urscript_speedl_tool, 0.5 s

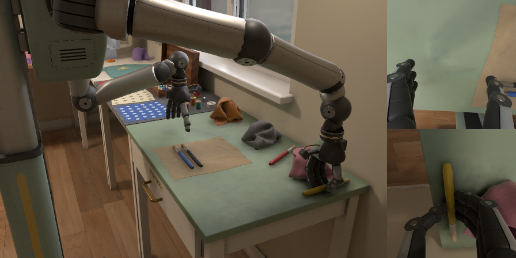R 371 549 874, 0 100 1, -42 0 91, 11, tips 0 -16 145, 23 13 146, 0 13 147, -23 13 147. L -58 509 1283, 0 100 0, 41 0 -91, 126, tips 0 76 145, 23 -74 147, 0 -74 147, -23 -74 147. Base. Camera 1327, 0 39 92, 100 1 0

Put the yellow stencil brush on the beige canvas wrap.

speedl(in_tool([0.034, 0.012, -0.087, 0.00, 0.00, -0.09]), a=5) # right
rq_move(255) # right
set_thumb([0.000, 0.000, 0.000]) # right
set_index([0.000, 0.000, 0.000]) # right
set_middle([0.000, 0.000, 0.000]) # right
set_ring([0.000, 0.000, 0.000]) # right
speedl(in_tool([0.000, 0.000, 0.000, 0.00, 0.00, 0.00]), a=5) # left
rq_move(0) # left
set_thumb([0.000, 0.000, 0.000]) # left
set_index([0.000, 0.000, 0.000]) # left
set_middle([0.000, 0.000, 0.000]) # left
set_ring([0.000, 0.000, 0.000]) # left
set_base([0.000, 0.000, 0.000])
